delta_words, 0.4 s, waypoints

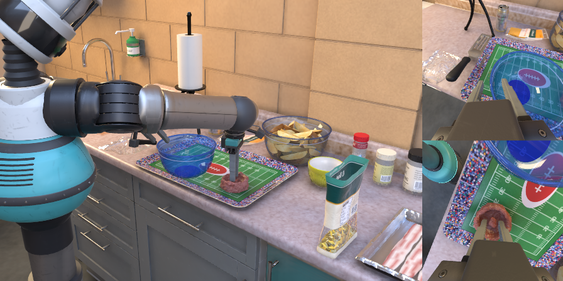R 74 601 1193, 1 100 -1, 31 0 95, 26. L -180 530 1328, 28 70 66, 95 -11 -30, 42. Camera 650, 0 37 93, 100 0 0

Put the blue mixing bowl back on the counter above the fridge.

R left 16 up 68 away 5 cw 3 open 16 L left 31 up 40 near 52
